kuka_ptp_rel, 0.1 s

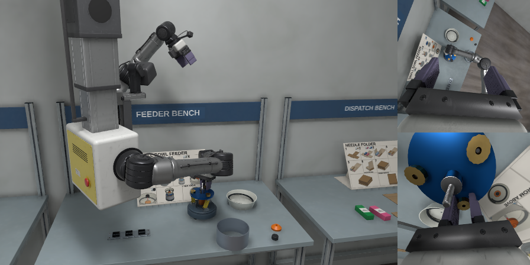R joints 83 10 -103 74 87 -74 48, 567 6 139, 0 0 -100, -31 95 0, 24. L joints 135 18 -71 70 105 -100 51, 470 45 803, 50 -32 -80, -27 -94 20, 94. Torso joints 447. Base. Camera -470 -1156 922, 62 73 -29, 77 -64 2

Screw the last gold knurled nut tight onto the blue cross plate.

R: PTP_REL {A1 -0.37, A2 0.09, A3 0.60, A4 0.02, A5 -0.50, A6 -0.43, A7 10.74}
R: GRIP(0.0)
